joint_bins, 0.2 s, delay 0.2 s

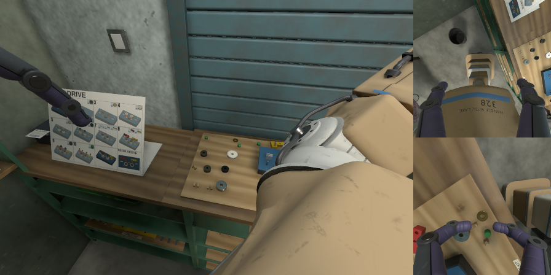R joints 33 138 -147 120 10 10 -29, -179 -523 47, 0 0 -100, 15 99 0, 34, tips 0 -25 130, 0 26 130. L joints 166 -19 -131 63 -2 93 -40, 279 -46 437, 0 0 -100, 0 -100 0, 126, tips 0 75 146, 0 -74 147. Torso joints 514. Base. Head -54 40. Camera 66 -73 543, 45 -62 -65, -81 -58 0

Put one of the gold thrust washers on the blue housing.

153 131 126 124 110 118 123 69 128 128 128 128 128 128 128 128 128 129 128 127 128 255 128 128 128 128 128 128 128 128 128 128 128 128
